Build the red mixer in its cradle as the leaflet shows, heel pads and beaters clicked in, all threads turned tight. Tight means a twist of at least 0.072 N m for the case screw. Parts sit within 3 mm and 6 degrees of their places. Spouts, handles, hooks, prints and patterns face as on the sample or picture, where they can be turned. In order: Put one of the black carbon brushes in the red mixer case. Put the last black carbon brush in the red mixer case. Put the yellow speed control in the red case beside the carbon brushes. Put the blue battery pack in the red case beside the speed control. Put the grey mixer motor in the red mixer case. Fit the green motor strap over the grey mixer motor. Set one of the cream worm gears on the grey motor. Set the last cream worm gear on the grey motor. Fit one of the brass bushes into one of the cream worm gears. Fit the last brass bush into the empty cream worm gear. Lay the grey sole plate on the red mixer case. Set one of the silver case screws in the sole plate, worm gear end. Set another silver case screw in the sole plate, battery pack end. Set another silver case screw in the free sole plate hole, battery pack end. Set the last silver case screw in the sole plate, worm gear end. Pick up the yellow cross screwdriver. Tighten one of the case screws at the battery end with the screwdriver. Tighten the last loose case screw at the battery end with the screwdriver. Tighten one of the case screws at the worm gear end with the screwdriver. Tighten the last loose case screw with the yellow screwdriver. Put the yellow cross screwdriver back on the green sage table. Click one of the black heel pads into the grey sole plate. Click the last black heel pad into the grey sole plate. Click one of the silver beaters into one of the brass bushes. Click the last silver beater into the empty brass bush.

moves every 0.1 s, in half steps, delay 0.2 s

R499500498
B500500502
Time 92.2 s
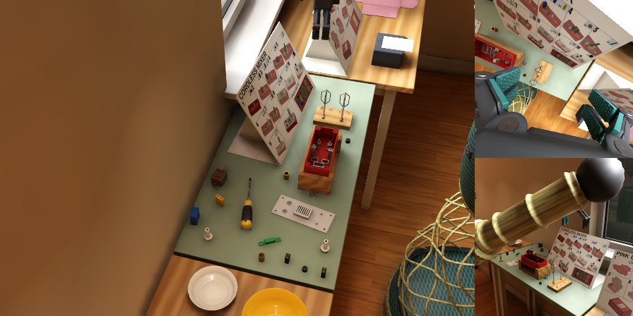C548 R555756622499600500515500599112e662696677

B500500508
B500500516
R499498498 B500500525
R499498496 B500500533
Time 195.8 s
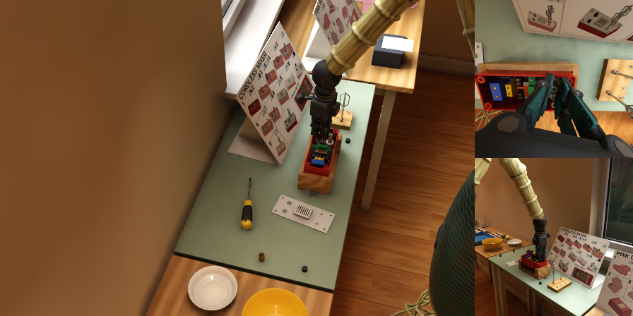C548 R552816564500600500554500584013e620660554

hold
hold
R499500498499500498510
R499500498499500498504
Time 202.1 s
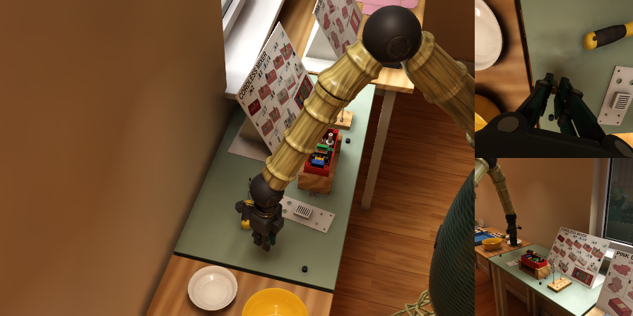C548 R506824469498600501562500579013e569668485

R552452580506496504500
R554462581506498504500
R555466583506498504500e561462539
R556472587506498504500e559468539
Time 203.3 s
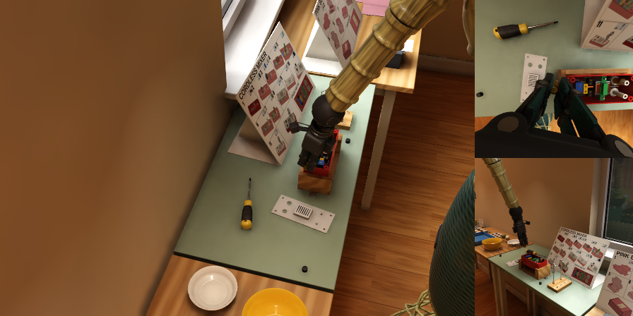C548 R540804523484598510557500582013e608644508

R559498590506498504500
R559502588506498504500
R556504587506498504500
R552508580506498504500
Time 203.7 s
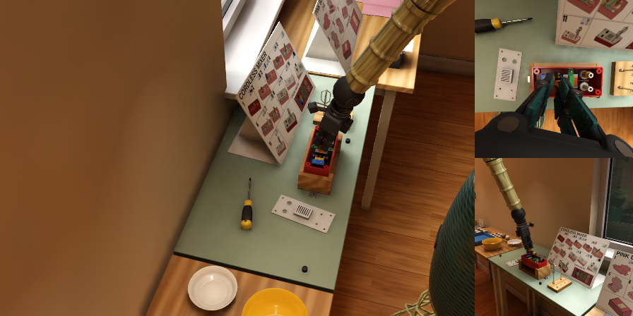C548 R553803542479597513555501583013e618641516

R546514569506498504500
R530522547
R514526523
R503518508
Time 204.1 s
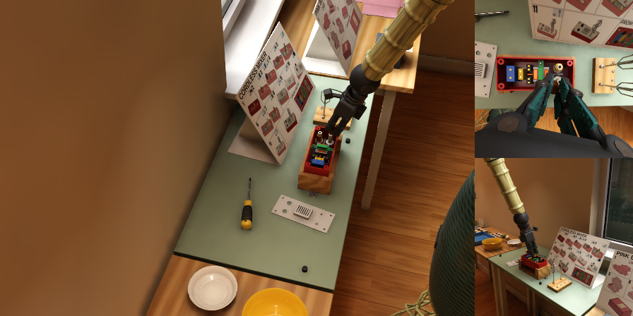C548 R563806558475596515554501584013e625642525

hold
hold
hold
hold
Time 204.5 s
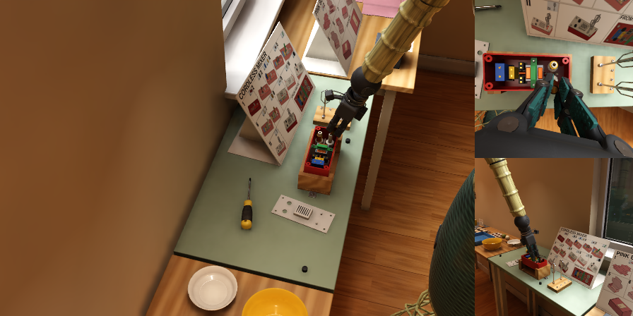C548 R564809560475596516554500584013e621644525

R498502501
R500506500501502502500
R500506500
R499504498
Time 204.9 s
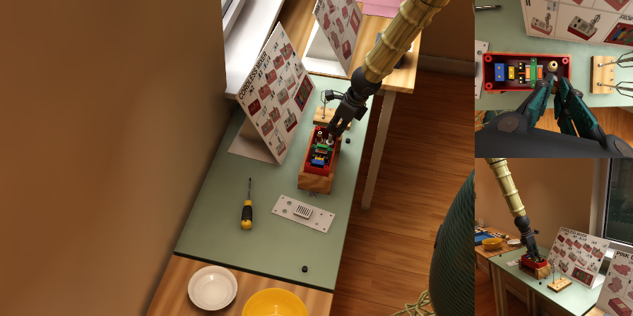C548 R564809560475596516554500584013e621644526

R498502501
hold
R494500502
R492500503499500498500
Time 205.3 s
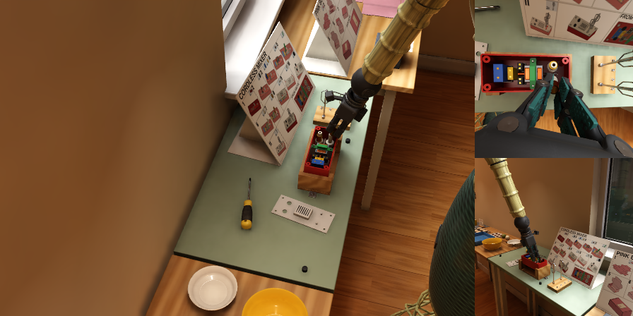C548 R564810560475595516555500584013e619645525

R493500504492500488500e536512558
R493502504485500480500e562524600
R494504506483500474500e558536607
R493504504483500474500e539540592
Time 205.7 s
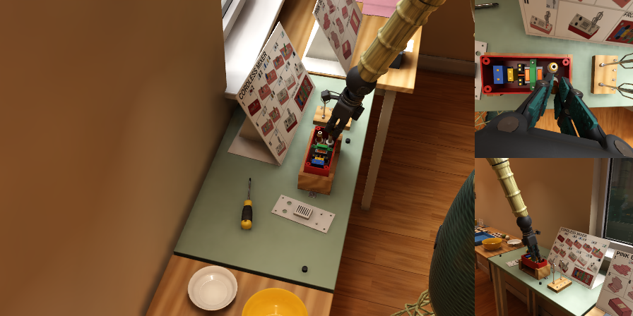C548 R562810561483598511555500584013e625647536

R499500498501500502500e495496491
R501500496509500514500e479480454
hold
R500500500
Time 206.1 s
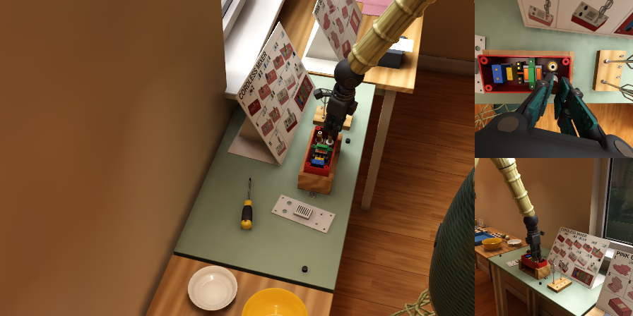C548 R562810562487599508555501584013e629650544

hold
hold
hold
hold
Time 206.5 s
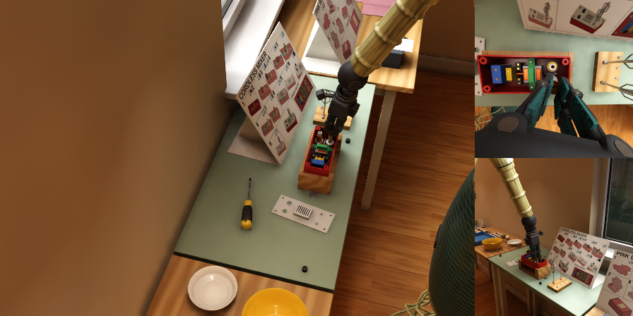C548 R562811562486599509555500584013e627649540

R498498501
R496500501
R498504501
R497508499
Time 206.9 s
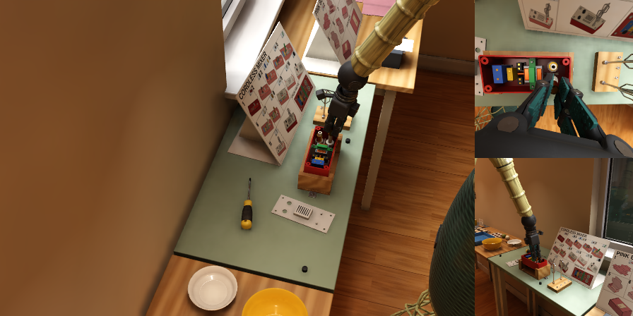C548 R562810562486599509555500584013e627649540

R499498498
R500498500
hold
hold
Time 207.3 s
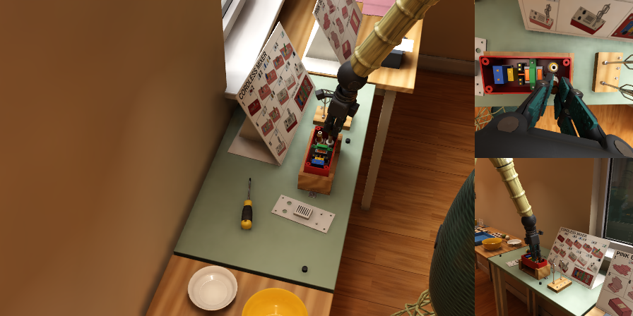C548 R561810561486599509555500584013e627649540

hold
hold
hold
R500496500
R498496501
